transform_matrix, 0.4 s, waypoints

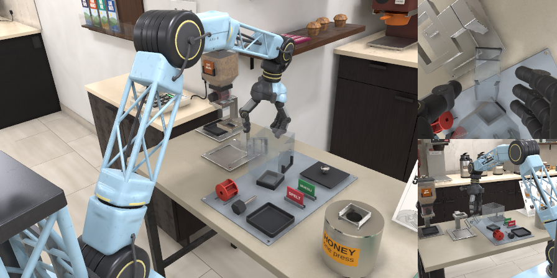R 755 61 135, -8 15 -99, 72 -68 -16, 79, tips 0 -52 176, 30 50 178, 0 50 178, -30 50 178. Base. Camera -205 -549 697, 66 59 -47, 64 -77 -6
matrix: 0.692 0.718 -0.078 0.755 0.720 -0.678 0.146 0.061 0.052 -0.157 -0.986 0.135; gripper: 0.079; thumb: 0.000 -0.052 0.176; index: 0.030 0.050 0.178; middle: 0.000 0.050 0.178; ring: -0.030 0.050 0.178
base: 0.000 0.000 0.000

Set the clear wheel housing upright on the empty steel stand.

matrix: 0.691 0.720 -0.061 0.751 0.720 -0.679 0.140 0.071 0.060 -0.141 -0.988 0.080; gripper: 0.080; index: 0.030 0.051 0.178; middle: 0.000 0.051 0.178; ring: -0.030 0.051 0.178
